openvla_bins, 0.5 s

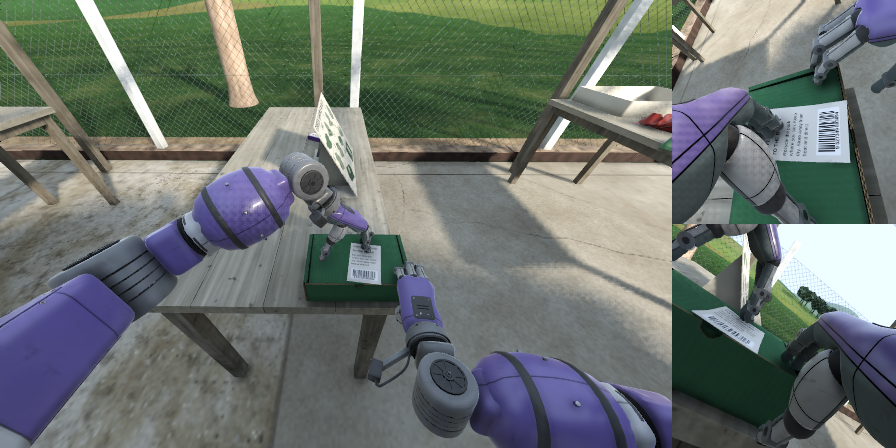R 140 151 496, 6 21 98, 8 -98 20, 73, tips 15 2 124, 21 91 126, 4 89 125, -12 92 121. L 24 66 530, -11 80 59, -92 15 -37, 96, tips 15 12 123, 21 -105 125, 4 -103 126, -12 -106 122. Base. Head 0 43. Camera 1291, 0 -73 -68

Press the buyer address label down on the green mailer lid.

128 132 131 128 127 127 198 128 128 128 128 129 128 128 128 128 128 128 128 124 154 110 127 129 128 255 128 128 128 128 128 128 128 127 127 128 128 128 128 128 128 128 128
